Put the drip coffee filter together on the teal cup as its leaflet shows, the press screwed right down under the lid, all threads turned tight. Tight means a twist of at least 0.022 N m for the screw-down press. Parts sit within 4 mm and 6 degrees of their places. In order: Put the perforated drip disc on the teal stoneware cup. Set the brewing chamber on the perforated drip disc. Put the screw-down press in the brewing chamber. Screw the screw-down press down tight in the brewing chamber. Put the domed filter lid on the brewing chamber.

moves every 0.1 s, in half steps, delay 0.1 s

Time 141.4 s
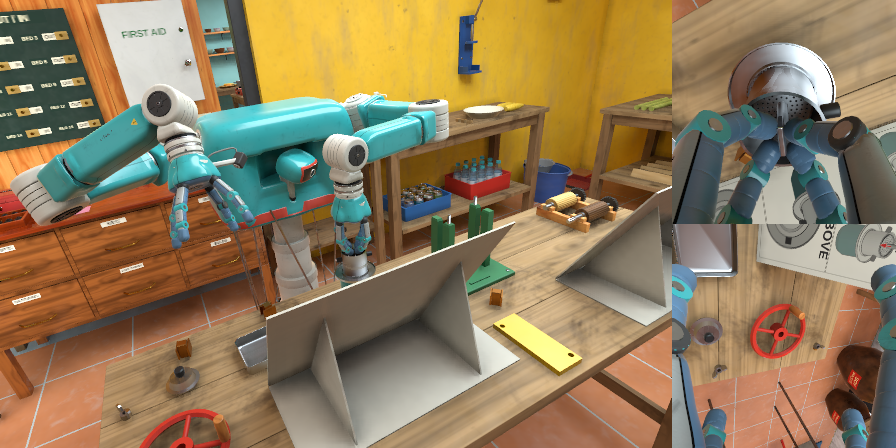C526 R438566392523588459478463410126t500427623i572500623m500572623r428500623e361550414 L499605433500600500568501574010t500511622i516500621m500487623r488500622e549550484

L498496501t500505500i503500500m500495499r495500500
L498488501500498500500t500508501i505500502m500493500r493500501
L499476503500494500500i504500502
L501462502t500505501i501500502
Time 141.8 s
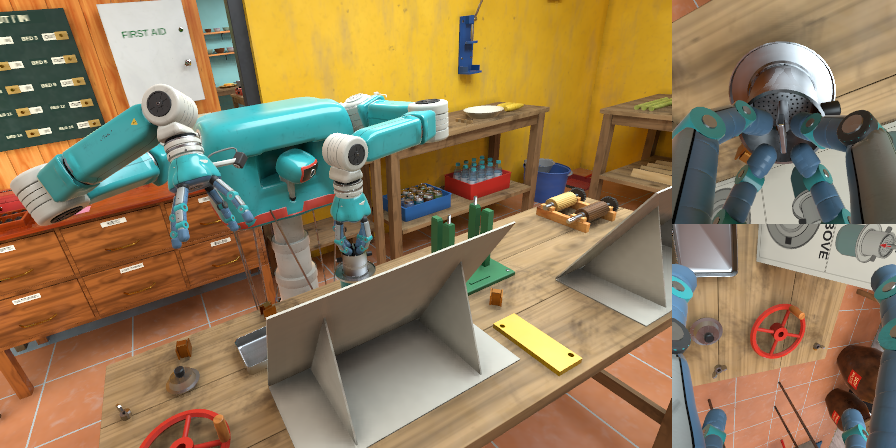C526 R438566392523588459478463410126t500427623i572500623m500572623r428500623e361550414 L499603433500600500566500575023t500518623i520500622m500482623r482500623e549549484

L499452503r498500500
L498454501
L498464501r499500500
L499480503
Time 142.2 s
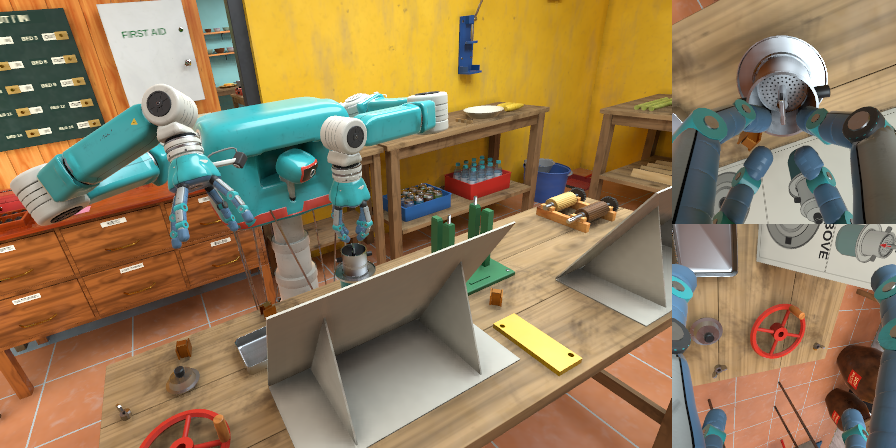C526 R438566392523588459478463410126t500427623i572500623m500572623r428500623e361550414 L498595433500600500566501575026t500520623i520500623m500480623r481500623e548545485

L499492503
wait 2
Ri502500499r498500499 Li501500500
Ri508500496r492500496
Ri516500491r484500491
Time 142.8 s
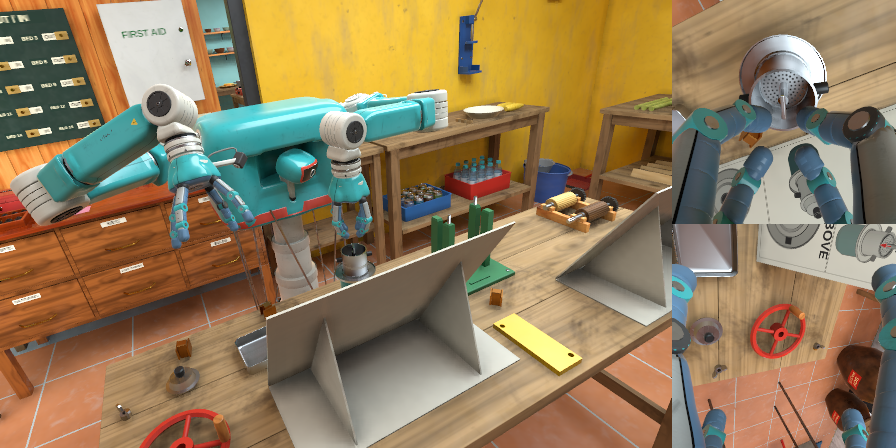C526 R438566392523588459478463410126t500427623i575500622m500572623r425500622e361550414 L498594433500600500566501575026t500520623i520500623m500480623r480500623e548544485

Ri516500491r484500491
hold
Ri510500493r490500493
Ri507500494r493500494
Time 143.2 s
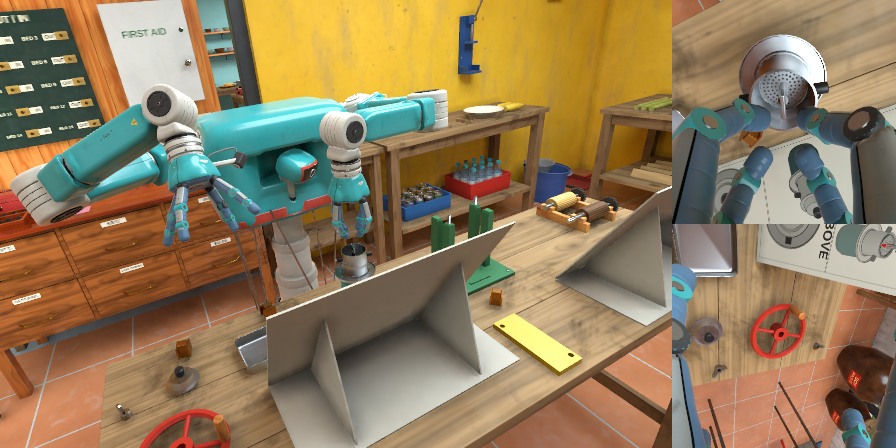C526 R438566392523588459478463410126t500427623i591500613m500572623r409500613e361550414 L498594433500600500566501575026t500520623i521500623m500480623r480500623e548544485

hold
Ri502500498r498500498
R493508499498492505500t500508500m500492500 L511492506497492499500
R481530495496478517500t500512500m500488500 L535486516494478496500
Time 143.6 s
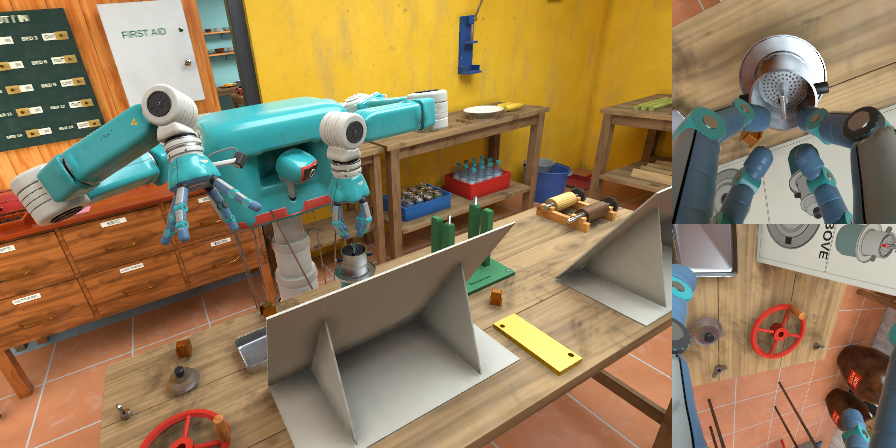C526 R438567392522588459480462409126t500429623i593500611m500570624r407500611e361551414 L499594433500600499564501577026t500520623i521500623m500480623r480500623e549544485

R468554489496464527500t500511500m500489500 L561478527489462494500
R455570486495452535500t500509499m500490499 L579472535483450494500
R449580482494444539500t500506500m500490500 L587468540481444495500
R448584482496442543500t500505500m500489500 L591466543480442497500
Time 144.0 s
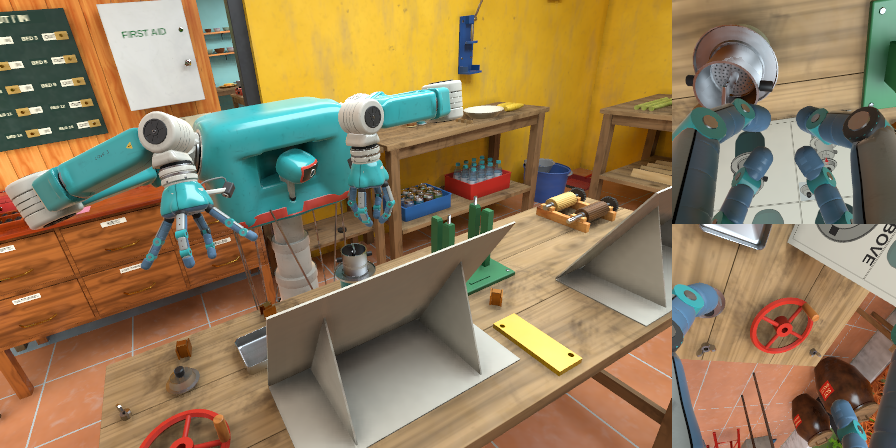C526 R429581389514591461520459411099t500443623i594500611m500556623r406500611e353554417 L515589439506599489535509593027t500520623i521500623m500480623r480500623e563540496

R452588483497440542500t500505500m500488500 L593466542478442500500
R457588483499440541500t500507500m500489500 L592466541478442500500
R459590484501440540500t500508500m500489500 L589464540477442503500
R462592487503440540500t500508500m500488500 L589462540475442503500
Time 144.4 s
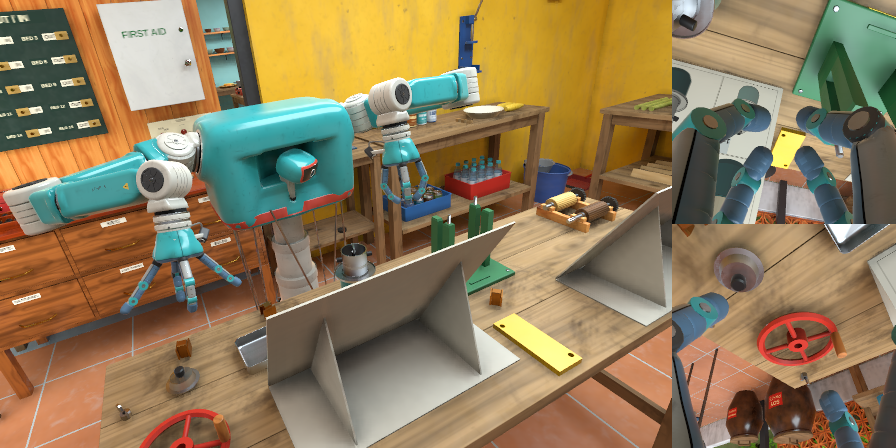C526 R419601385501593464567473431079t500450623i594500610m500543623r406500610e348559420 L535582448512596476493525597027t500520623i521500623m500480623r480500623e576536513

R470590490506442536500t500508500m500488500 L589460540474444506500
R476582494506448532500t500507500m500488500 L587456540473446509500
R483564496506460526500t500511500m500494500 L580454537475448508500
R488546498504470520500t500512500m500494500 L569454533478454509500
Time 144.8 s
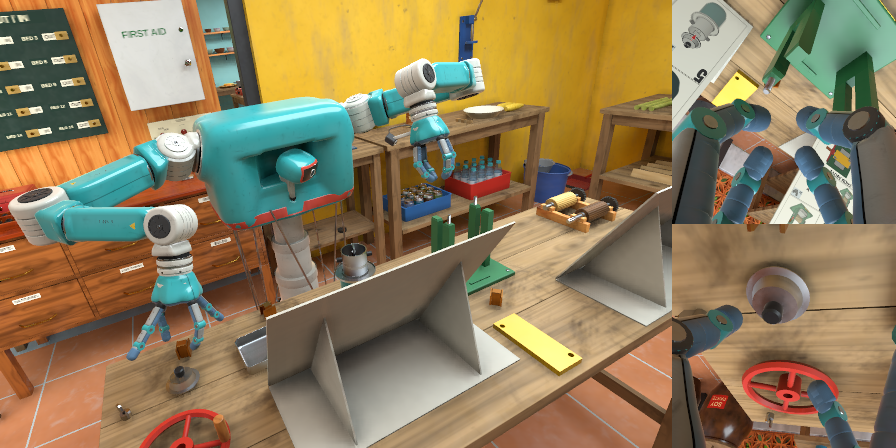C526 R414619383491594467592495461056t500460623i594500610m500530624r406500610e349564420 L554573456519591465455540579027t500520623i521500623m500480623r480500623e584534533

R495528498503480512500t500512500m500496500 L553458524480464508500
Rt500502499m500495499 L537466517485474506500
R498500501t500505498i500500499m500489496r500500499 L522476511491484504500
Rt500502499i502500498m500498499r498500498
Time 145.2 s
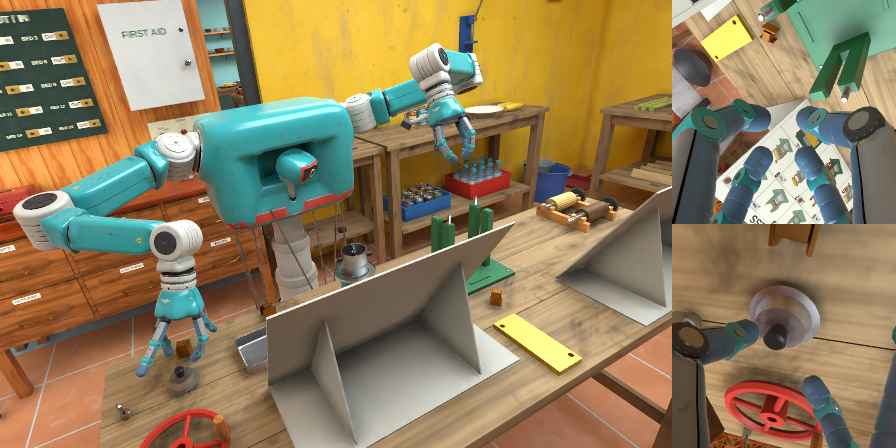C526 R413623382489594468595500469041t500470623i594500611m500524622r406500611e350566420 L563566459523588458438546563027t500520623i521500623m500480623r480500623e585532543

Rt500507499i501500499m500494498r499500499
Rt500509498i499500500m500491497r501500500
Rt500510497i496500503m500487495r504500503
R495500498t500498502i502500498m500507503r498500498
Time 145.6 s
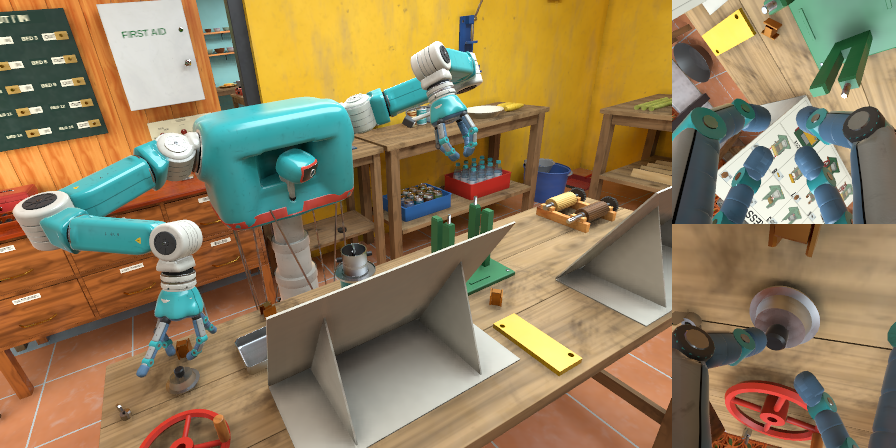C526 R413623382489594468595500469021t500480620i590500614m500514619r410500614e349566420 L563566459523588458437546563027t500520623i521500623m500480623r480500623e585532543

R487508490m500511504
R487516488
R490520491
R496518495i504500497r496500497
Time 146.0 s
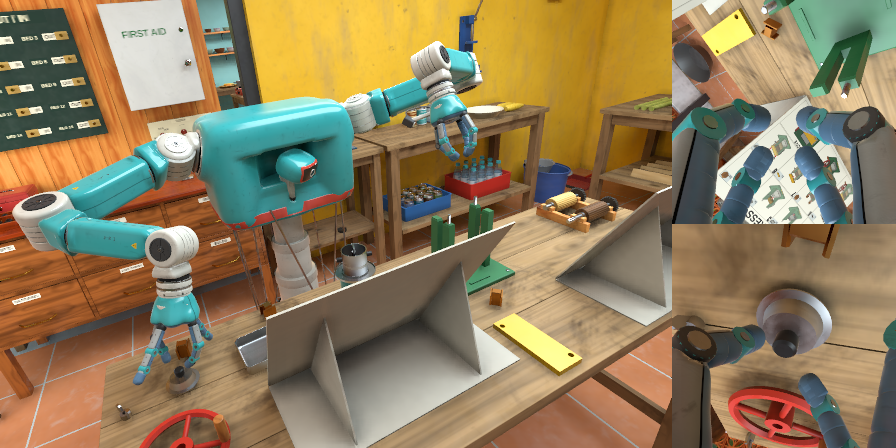C526 R411626380489594468595500469036t500474623i590500614m500524623r410500614e349567421 L563566459523588458437546563027t500520623i521500623m500480623r480500623e585532543

R499514498
R499508498
Ri503500497r497500497
Ri503500497r497500497
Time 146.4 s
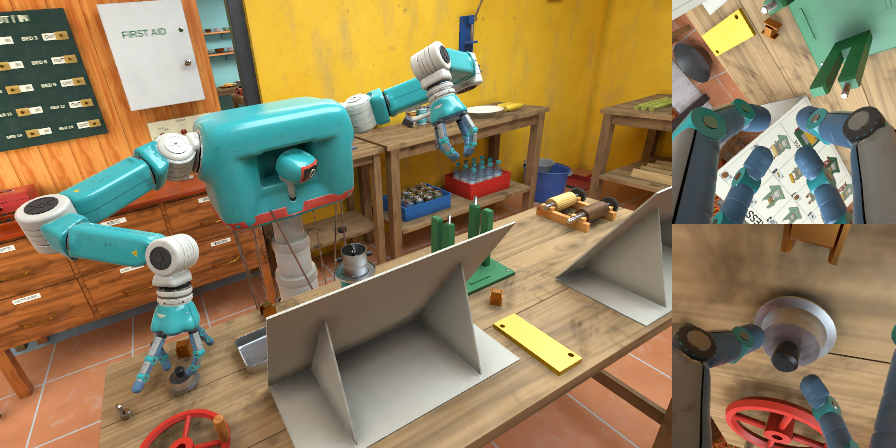C526 R410629379489594468595500469037t500474623i593500611m500525623r407500611e349568421 L563566459523588458437546563027t500520623i521500623m500480623r480500623e585532543

Rt500505500m500496500
Rt500506500m500495500
Rt500506500
Rt500506500m500495500
Rt500506500m500495500
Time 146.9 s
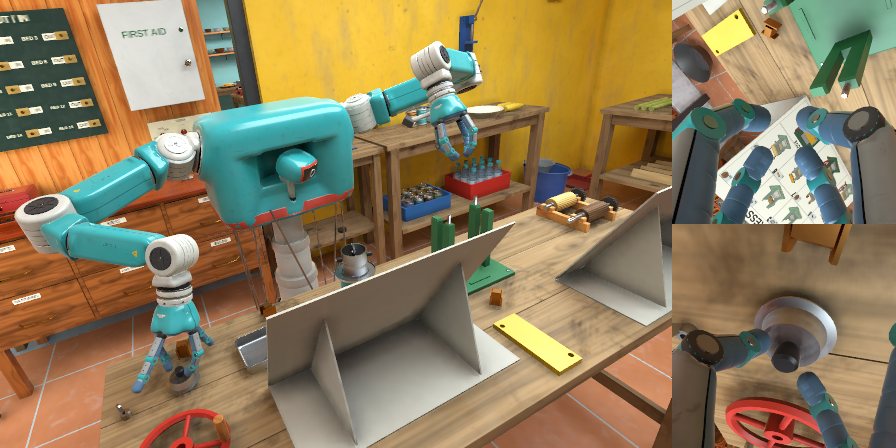C526 R410629379489594468595500469027t500480624i593500611m500521623r407500611e349568421 L563566459523588458437546563027t500520623i521500623m500480623r480500623e585532543

Rt500506500m500495500
Rt500506500m500495500
Rt500506500m500495500
Rt500503500m500497500
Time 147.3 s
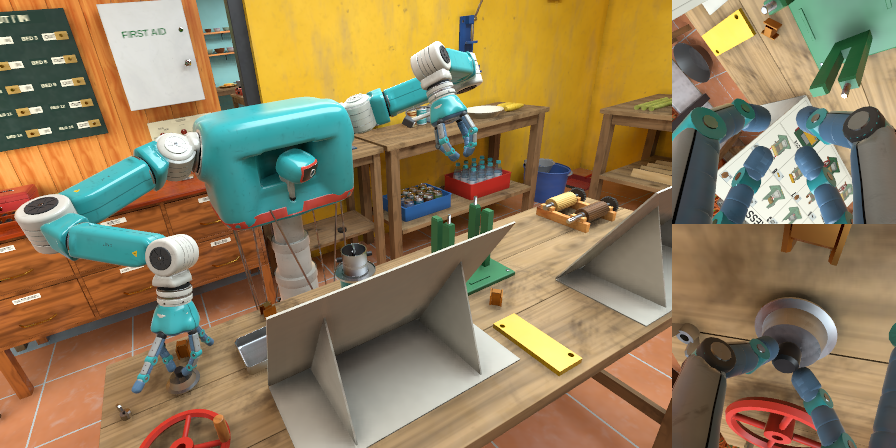C526 R410629379489594468595500469015t500487624i593500611m500516623r407500611e349568421 L563566459523588458437546563027t500520623i521500623m500480623r480500623e585532543

Rt500504497m500494497
Rt500508494i501500500m500488493r499500500
Rt500511493i497500502m500484491r503500502
Ri495500504r505500504
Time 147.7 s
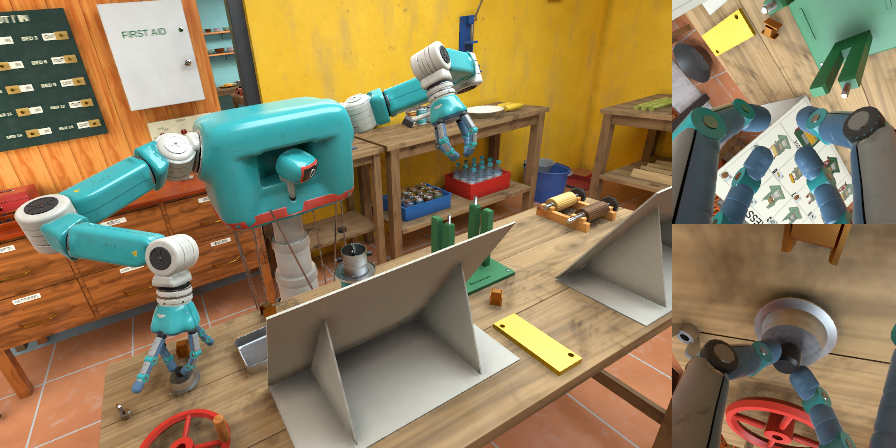C526 R410629379489594468595500469012t500489623i592500612m500514623r408500612e349568421 L563566459523588458437546563027t500520623i521500623m500480623r480500623e585532543

R499490503t500510495i495500504r505500504
R499480503i495500504r505500504
R500468500i495500503r505500503
R500460500
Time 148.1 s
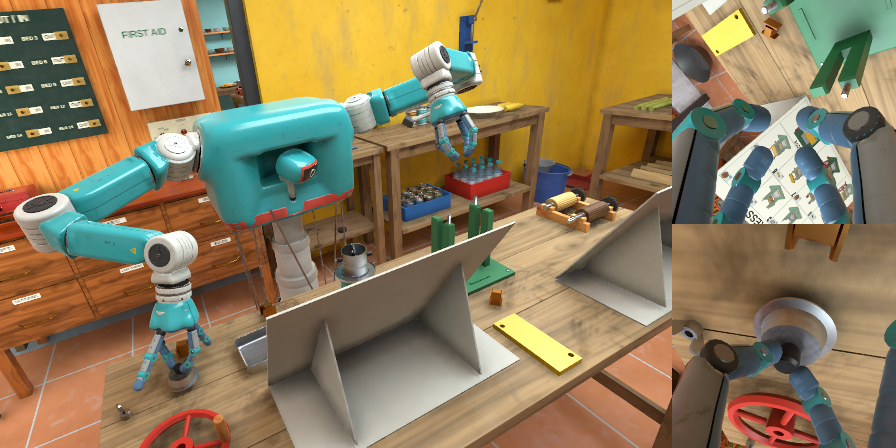C526 R410625379489594468595500469012t500489623i586500617m500514623r414500617e348566421 L563566459523588458437546563027t500520623i521500623m500480623r480500623e585532543

R500458500
R498464501i496500503r504500503
R499478503i494500503r506500503
Ri496500503r504500502
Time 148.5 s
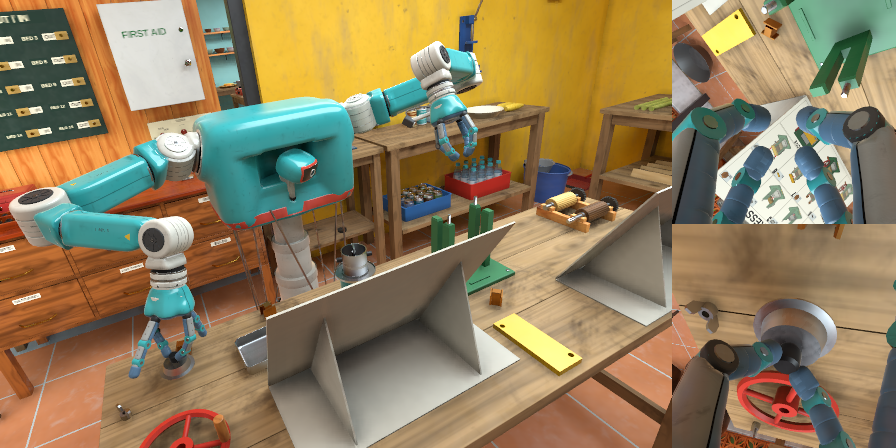C526 R410619380489594468595500469012t500489623i582500619m500514623r418500619e348563420 L563566459523588458437546563027t500520623i521500623m500480623r480500623e585532543

Ri499500500r501500500
R500498500i499500500r502500501
R503494501i503500498r503500502
R515478509502492499500
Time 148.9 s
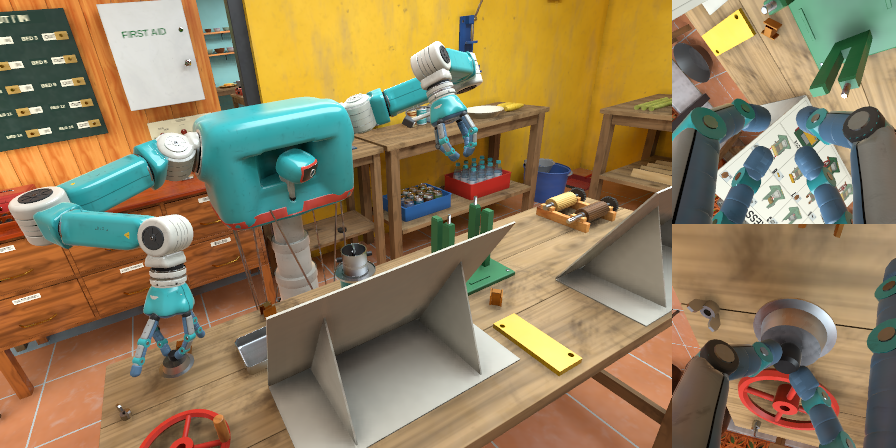C526 R411618379489594468595500469012t500489623i578500622m500514623r421500621e348563420 L563566459523588458437546563027t500520623i521500623m500480623r480500623e585532543

R530458520504482500500
R548440533504472500500r500500499e524478486
R561430540506468500500e529472482
R570430545506466500500
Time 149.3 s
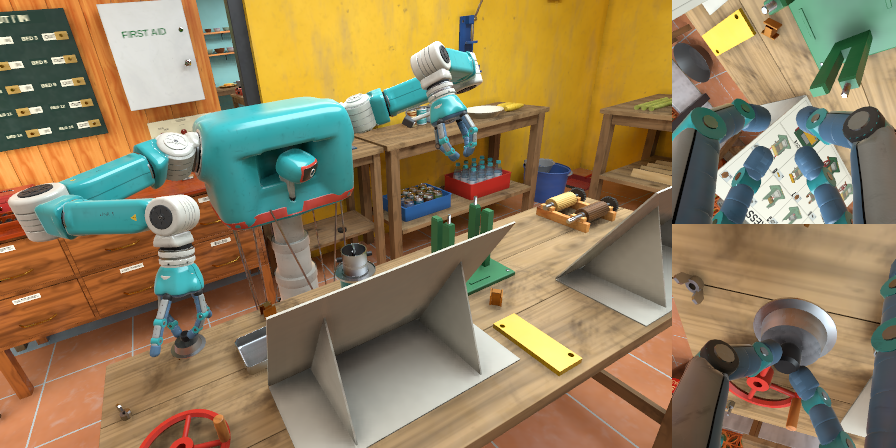C526 R420607385495595470599501486012t500489623i582500619m500514623r423500621e352559418 L563566459523588458437546563027t500520623i521500623m500480623r480500623e585532543

R574436546506464500500r502500501
R577442547504464499500
R578448550504464499500
R582454553504464499500
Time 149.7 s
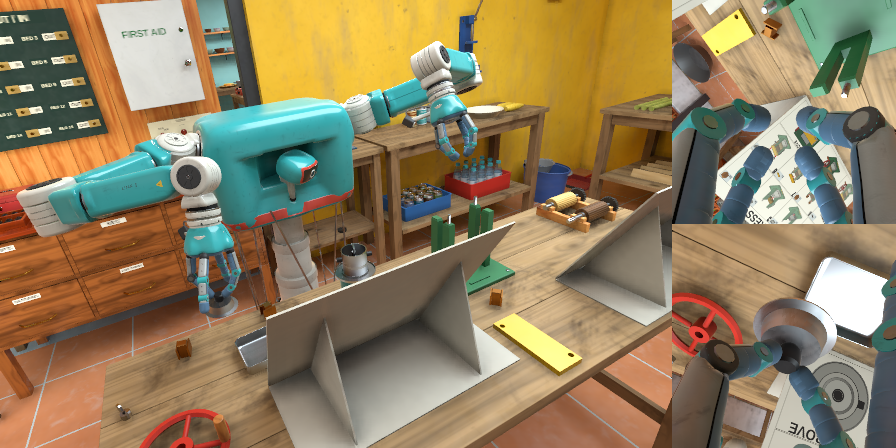C526 R437595396503596473599500513012t500489623i582500619m500514623r425500622e364556413 L563566459523588458437546563027t500520623i521500623m500480623r480500623e585533543

R584460554504464499500
R587466556503464497500
R587472556501464497500
R587478556500464496500
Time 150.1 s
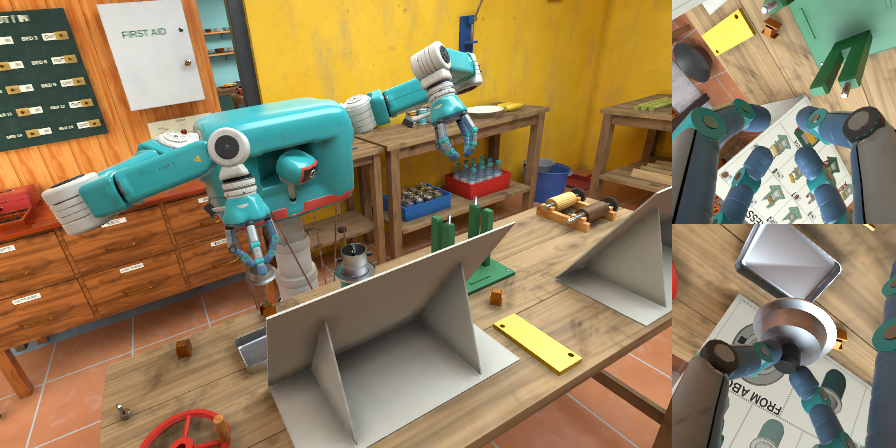C526 R456588407511597477592499539012t500489623i583500619m500514623r425500622e381555409 L563566459523588458437546563027t500520623i521500623m500480623r480500623e585533543

R588484557500464496500
R590492557499464496500
R590496557498464494500
R590504557498466494500
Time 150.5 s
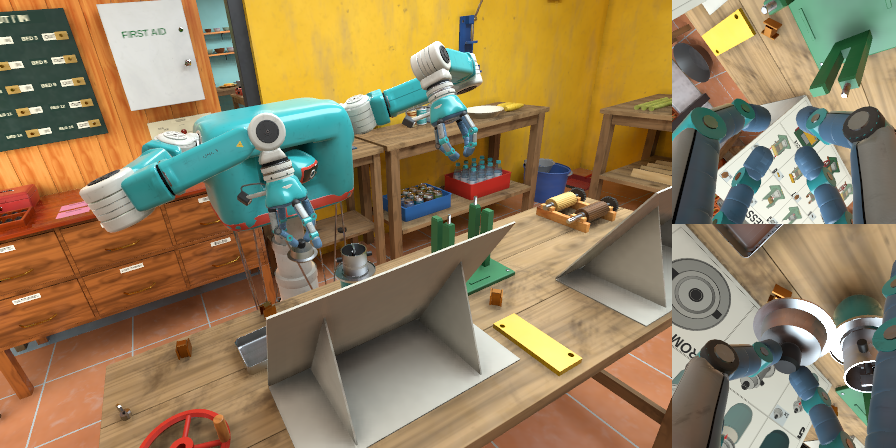C526 R476587419520596480578497562012t500489623i583500619m500514623r425500622e399555409 L563566459523588458437546563027t500520623i521500623m500480623r480500623e585533543

R587508556496466495500
R579514552496468495500
R565516545498472494500
R548516533498478494500
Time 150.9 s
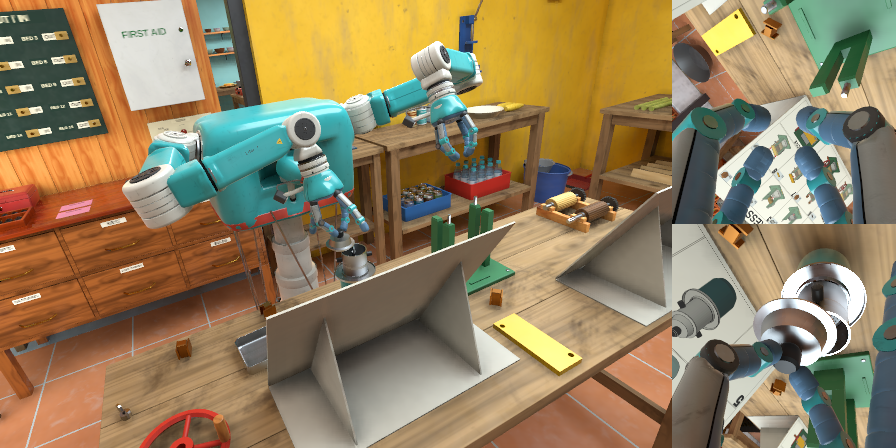C526 R493590430527595484562496579012t500489623i583500619m500514623r425500622e414557413 L563566459523588458437546563027t500520623i521500623m500480623r480500623e585533543

R533514523499486496500
R516506513497494499500
R504500505499498498500
hold
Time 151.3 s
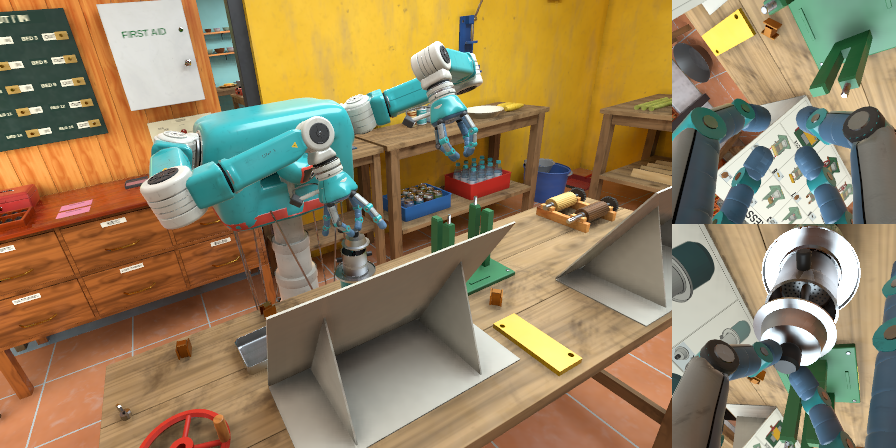C526 R498592433529594484556496583012t500489623i583500619m500514623r425500622e417558414 L563566459523588458437546563027t500520623i521500623m500480623r480500623e585533543

hold
hold
R494496502501500502500
R490496502
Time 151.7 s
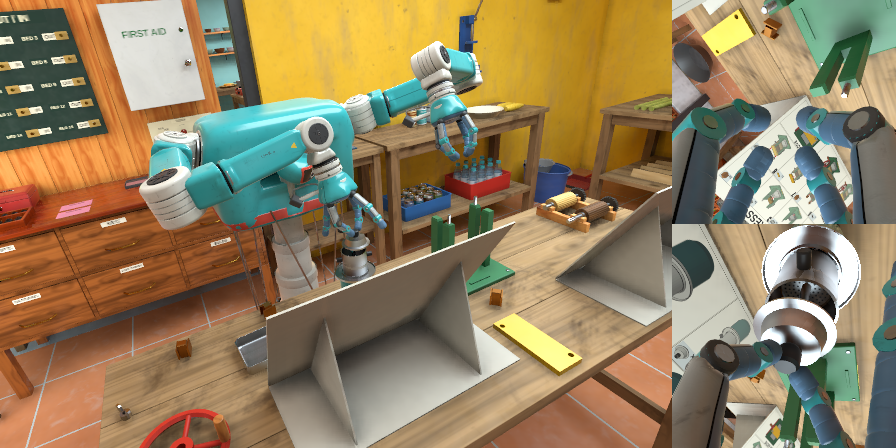C526 R498592433529594485556496583012t500489623i583500619m500514623r425500622e417558414 L563566459523588458437546563027t500520623i521500623m500480623r480500623e585533543

R490496502501500502500
R493500503
R494502502
R498506501
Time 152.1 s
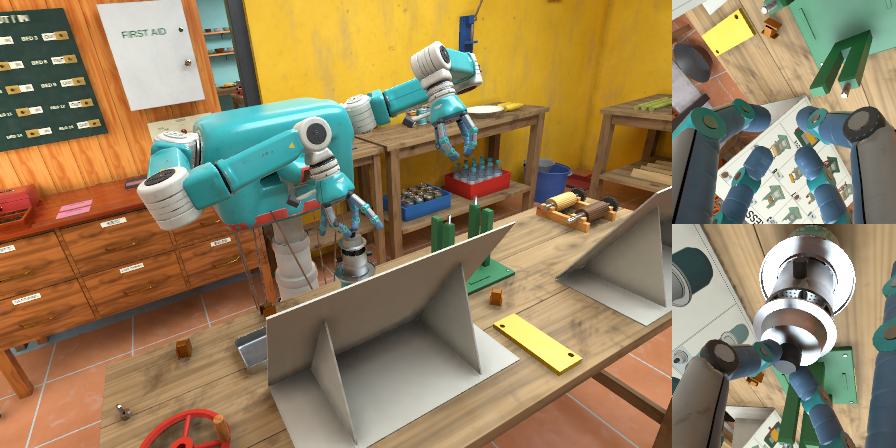C526 R496593433529595485556496583012t500489623i583500619m500514623r425500622e416558414 L563566459523588458437546563027t500520623i521500623m500480623r480500623e585533543

R498508501
R499508503
R499506503
R499506503
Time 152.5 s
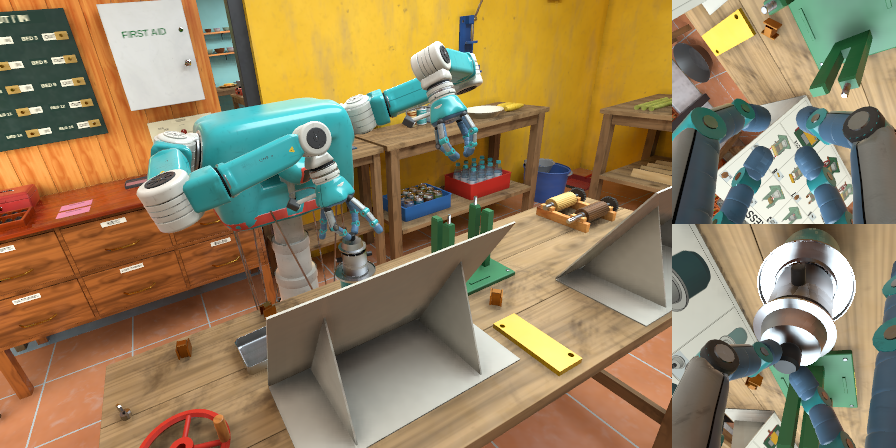C526 R496595433529595485556496583012t500489623i583500619m500514623r425500622e416560414 L563566459523588458437546563027t500520623i521500623m500480623r480500623e585533543

R499506503
R498506501
R498496501
hold
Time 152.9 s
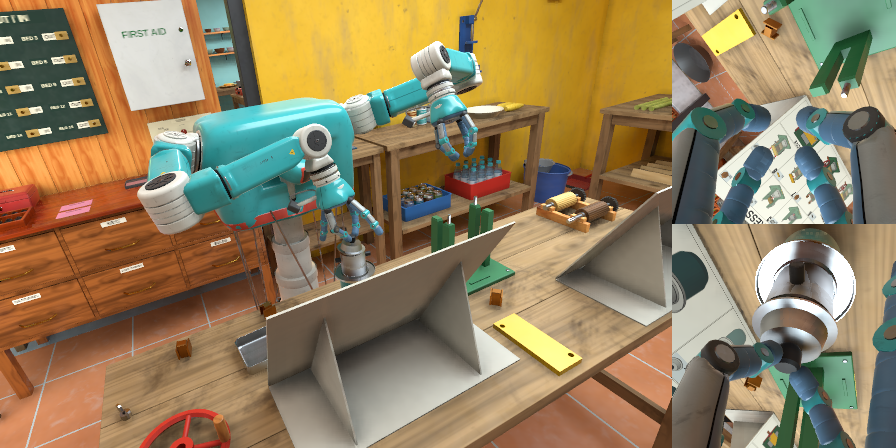C526 R496595433529595485556496583011t500489623i583500619m500514622r425500622e416560414 L563566459523588458437546563027t500520623i521500623m500480623r480500623e585533543

hold
Rt500503499m500491495r499500499
Rt500501500i503500498m500490495r497500499
hold
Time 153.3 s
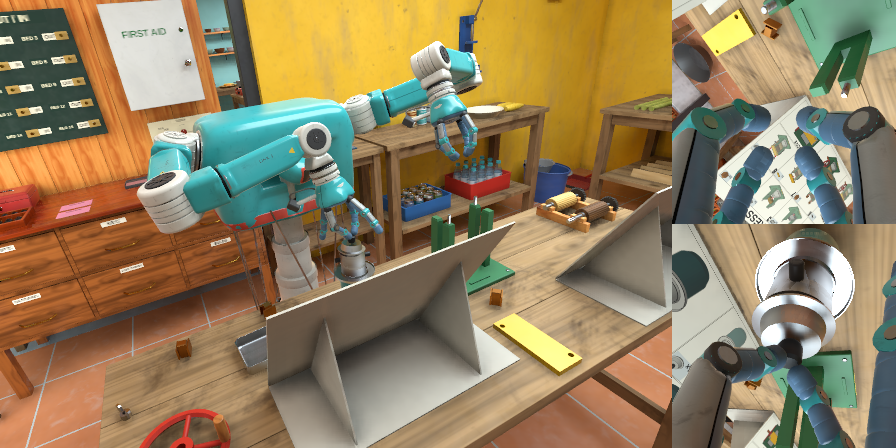C526 R496595433529595485556496583006t500492621i583500619m500512622r424500622e416560414 L563566460523588458437546563027t500520623i521500623m500480623r480500623e585533543

R500500500t500499500i504500497m500493496r495500498
R503500501t500502499i505500496m500499500r495500497
R504498505t500503499m500501501r495500497
Rm500499500r497500498
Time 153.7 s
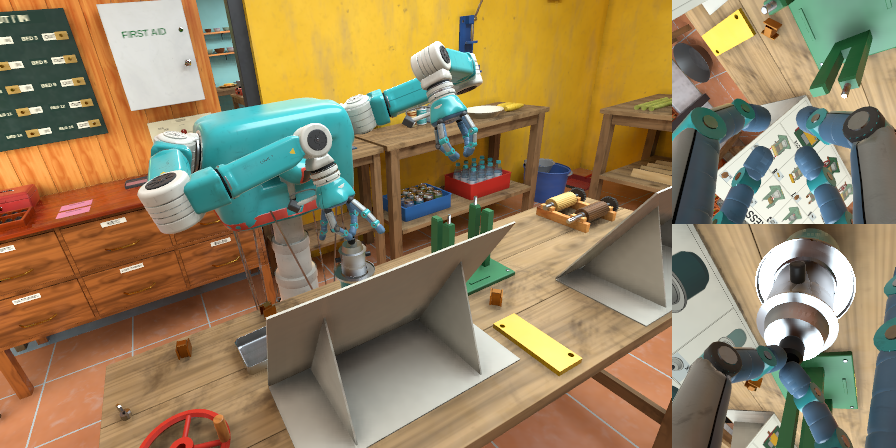C526 R496595433529595485556496583000t500493621i584500618m500506619r419500619e416560414 L563566459523588458437546563027t500520623i521500623m500480623r480500623e585533543

Rt500504498i504500497m500497499r500500499
Rt500502499i502500498m500499500r503500502
Rt500499500i504500497m500502502r502500501
Rt500498501m500504502r499500500
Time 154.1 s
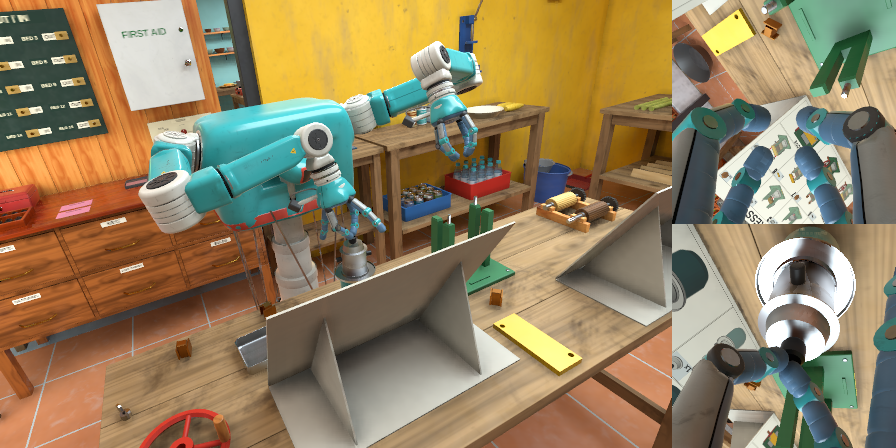C526 R497595433529595485556496583000t500494621i584500618m500505619r419500619e416560414 L563566459523588458437546563027t500520623i521500623m500480623r480500623e585533543

Rt500493501i505500496m500508503r492500495
Rt500489502i511500491m500513504r489500493
Rt500489502i510500492m500513504r489500492
Rm500513504r490500493
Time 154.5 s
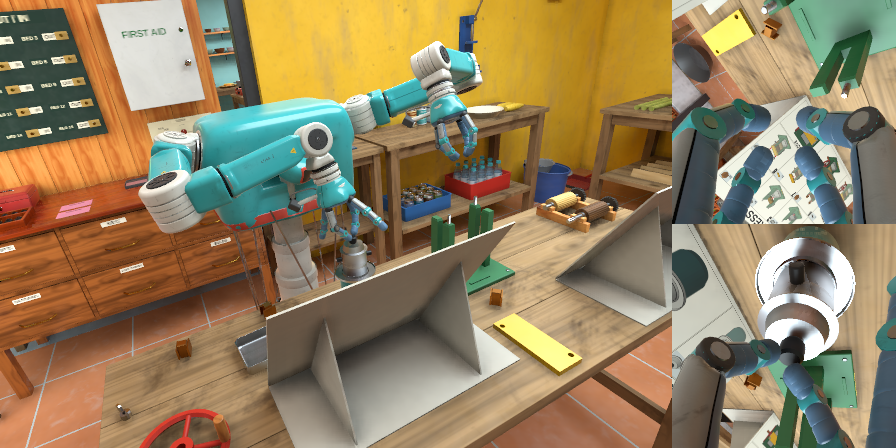C526 R497595433529595485556496583014t500484623i589500615m500511620r410500613e416560414 L563566459523588458437546563027t500520623i521500623m500480623r480500623e585533543

Ri505500496m500513504
Rm500513504
Rm500512504
R499506503i503500497m500511504
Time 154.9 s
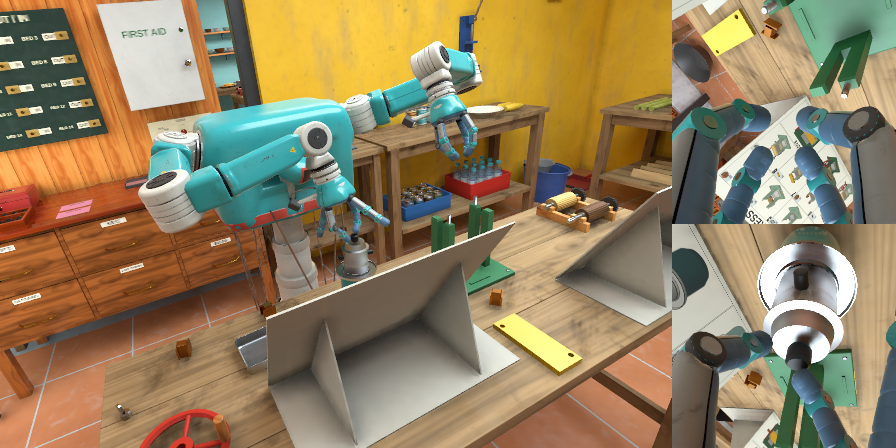C526 R497594433529595485556496583024t500481624i592500613m500518622r405500610e416560414 L563566460523588458437546563027t500520623i521500623m500480623r480500623e585533543

R500512504t500502499i505500496
R500514504t500506500m500500502
Rm500499502
Rt500505500m500500502
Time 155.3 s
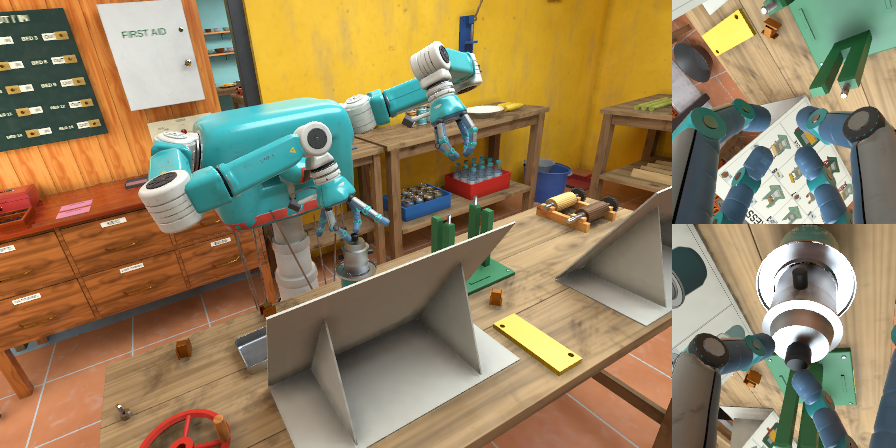C526 R497595434529594485556496583014t500485624i595500610m500513620r405500610e416560414 L563566460523588458437546563027t500520623i521500623m500480623r480500623e585533543

Rt500506499m500501503
Rt500505500m500503504
Rm500503504
Rt500499500m500503504
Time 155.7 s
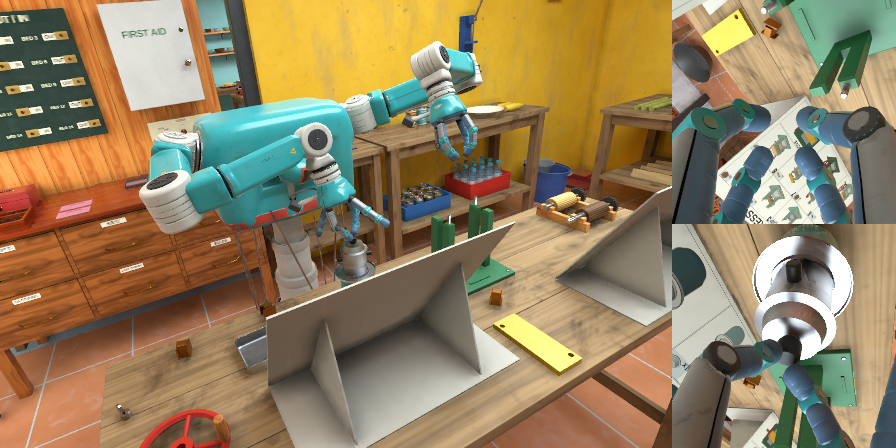C526 R497595434529594485556496583006t500489624i595500609m500508620r405500610e416560414 L563566460523588458437546563027t500520623i521500623m500480623r480500623e585533543

Rm500502504
Rm500502504
Rm500501503
Rt500505498m500503501r499500499
Rt500508496i499500501m500499499r501500501
R499510496i497500502r502500502
R498508494t500506497i497500503r503500502
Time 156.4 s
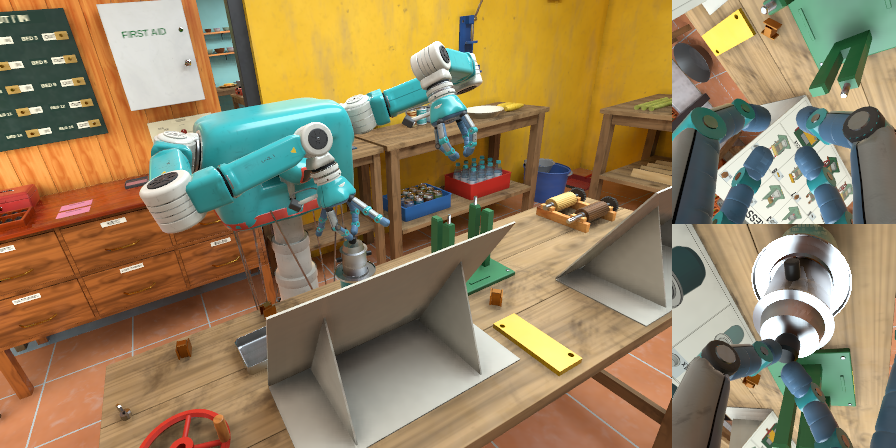C526 R497595434529594485556496583002t500491622i595500610m500506619r406500610e416560414 L563566460523588458437546563027t500520623i521500623m500480623r480500623e585533543

R498508494t500505498i497500503m500499500r503500503
R498506494i495500504m500498500r503500503
R499506496t500505498m500497500r505500504
Rt500505497m500496499
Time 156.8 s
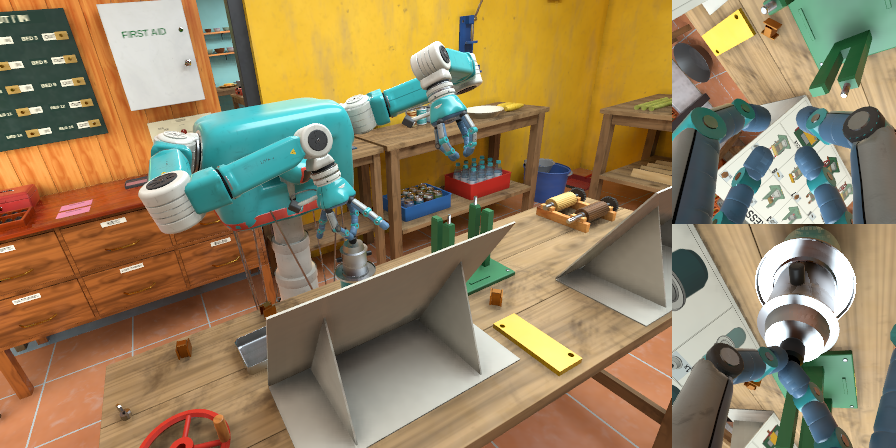C526 R497596433529595485556496583000t500494621i589500614m500504618r409500613e416560414 L563566460523588458437546563027t500520623i521500623m500480623r480500623e585533543

Rt500506497i498500501m500495498
Rr502500501
Rr502500501
R499498503t500503498i504500497m500498500r499500499
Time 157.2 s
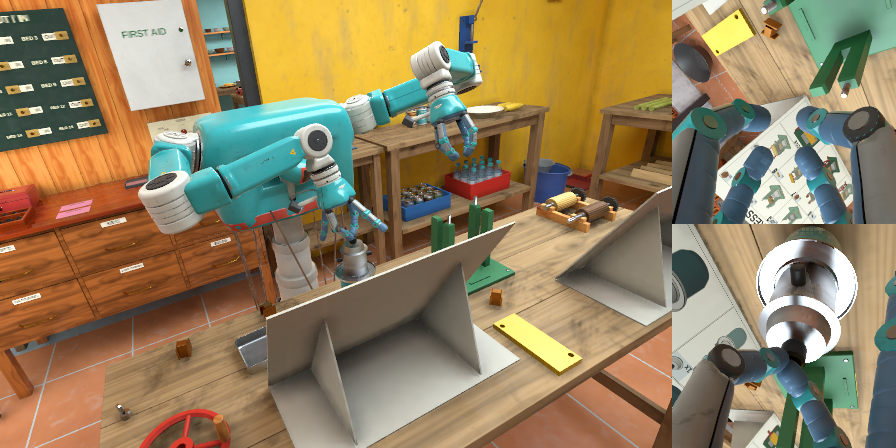C526 R497596433529595485556496583000t500495621i583500619m500503618r415500617e416560414 L563566460523588458437546563027t500520623i521500623m500480623r480500623e585533543

R500488506t500493500m500508503r494500496
R501486508t500484502i512500491m500518505r487500490
Rt500482502i510500492m500520504
R499500503m500515503r493500494
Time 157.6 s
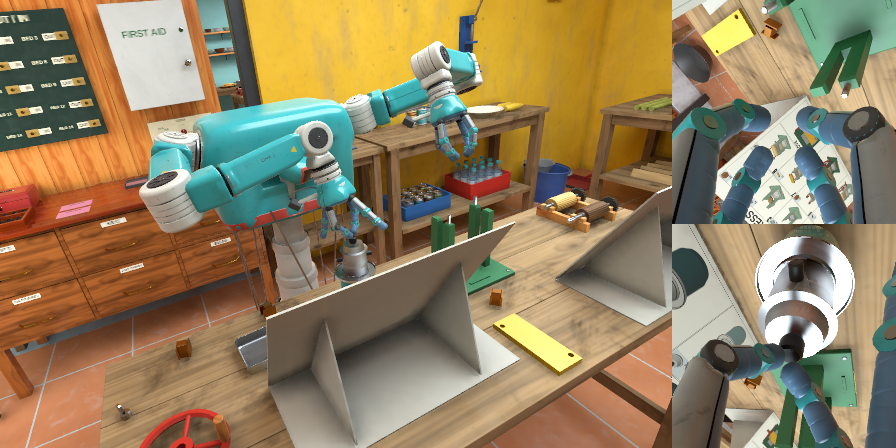C526 R497594434528595485556496583015t500484622i587500616m500513621r410500614e417559414 L563566459523588458437546563027t500520623i521500623m500480623r480500623e585533543

R500510500i505500496r494500495
R500514500i504500497r497500497
R499510503i504500497r497500497
R499504503i503500497r497500497
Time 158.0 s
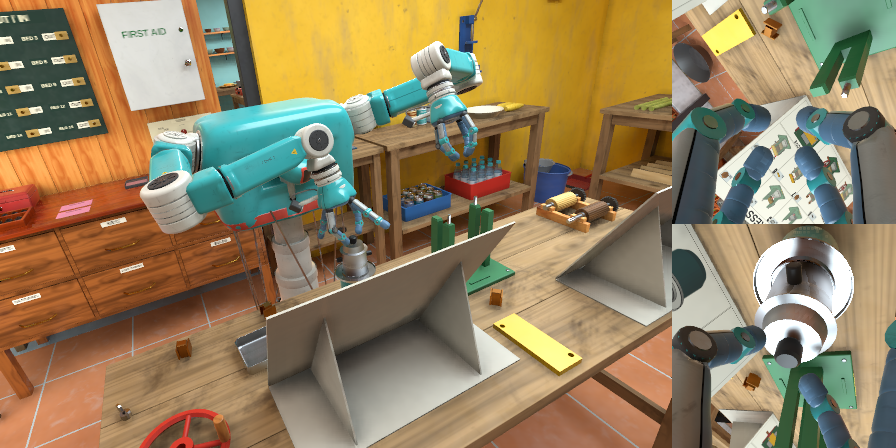C526 R497596433528595485556496583035t500475623i592500613m500524623r406500611e417561414 L563566459523588458437546563027t500520623i521500623m500480623r480500623e585533543

Ri503500497r498500498
Ri503500497r498500498
Rt500505500i504500496m500495500r497500497
hold
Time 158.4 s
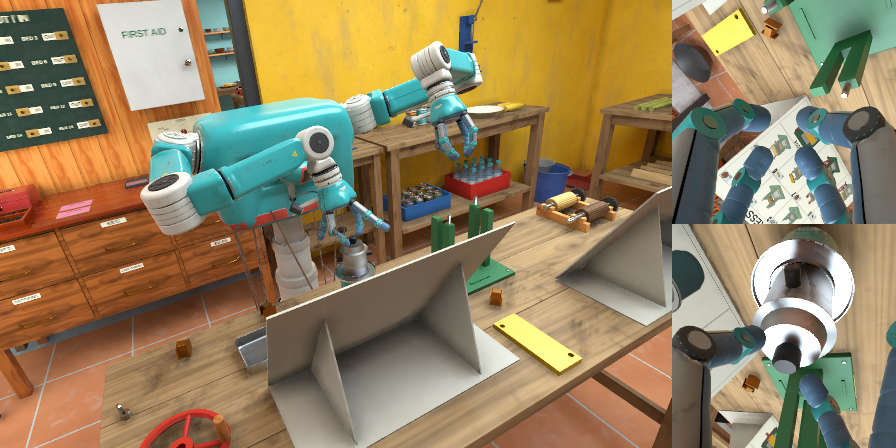C526 R497597433529595485556496583035t500475623i592500612m500524623r408500612e417561414 L563566459523588458437546563027t500520623i521500623m500480623r480500623e585533543

Rt500505500m500495500
Rt500505500m500495500
Rt500505500m500495500
Rt500505500m500494500
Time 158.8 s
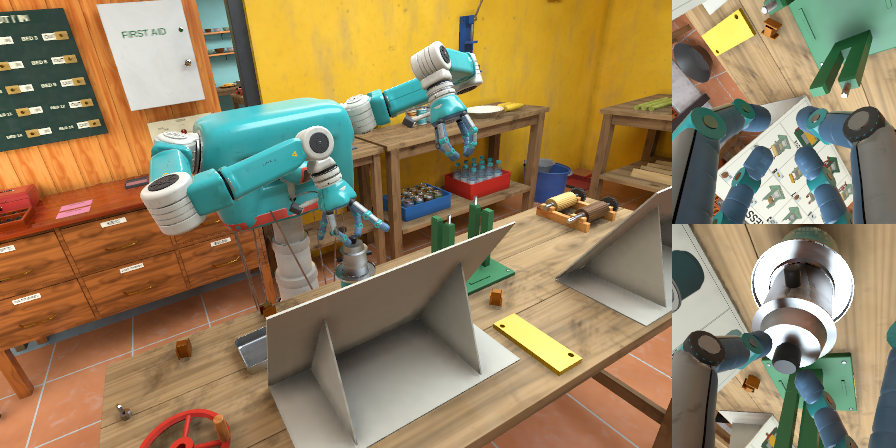C526 R497597434529595485556496583023t500482623i592500612m500518623r408500612e417561414 L563566459523588458437546563027t500520623i521500623m500480623r480500623e585533543

Rt500505500m500494500
Rt500505500m500494500
Rt500501500m500498499
Rt500504497i503500497m500492495r497500497
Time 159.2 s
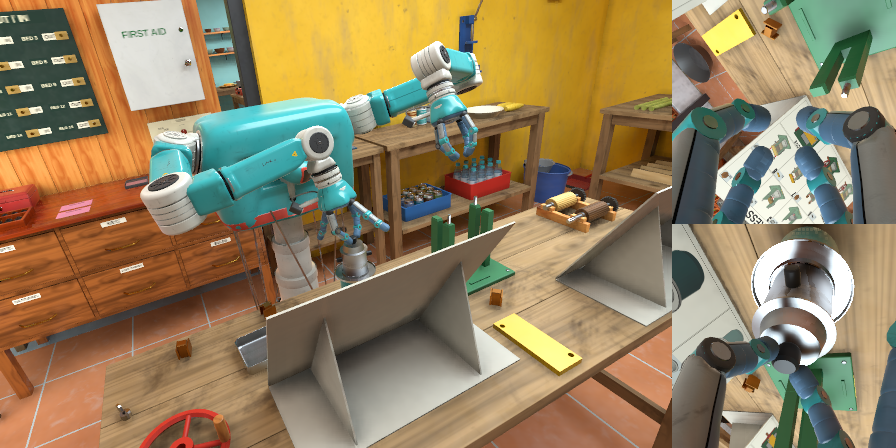C526 R497597434529595485556496583014t500486624i592500612m500514624r408500612e417561414 L563566459523588458437546563027t500520623i521500623m500480623r480500623e585533543

Rt500508495i501500499m500487492r499500500
Rt500510494i498500502m500484491r503500502
R498498501i496500503m500486493r505500503
R497498499i496500503r505500504
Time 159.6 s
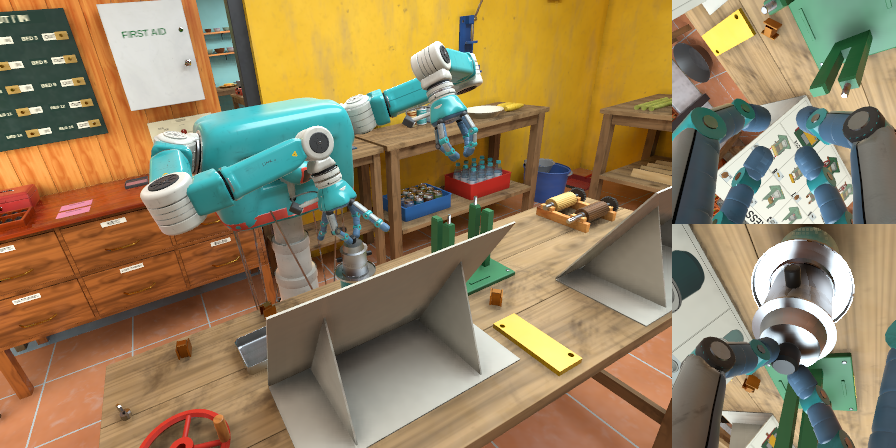C526 R497597433528595485556496583012t500487623i590500614m500513623r409500613e416561414 L563566459523588458437546563027t500520623i521500623m500480623r480500623e585533543

R499498496i496500503r506500504
R499498496i496500502r506500504
R499496496
Ri498500501m500486492r505500503
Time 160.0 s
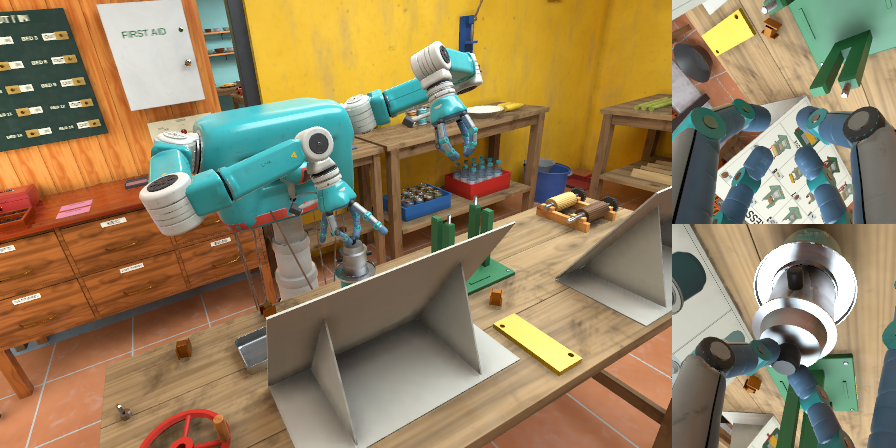C526 R497597433528595485556496583012t500487622i585500618m500513623r416500618e416561414 L563566459523588458437546563027t500520623i521500623m500480623r480500623e585533543

Ri495500503r504500502
hold
R499498503r503500501
Rt500507497i499500501m500490495
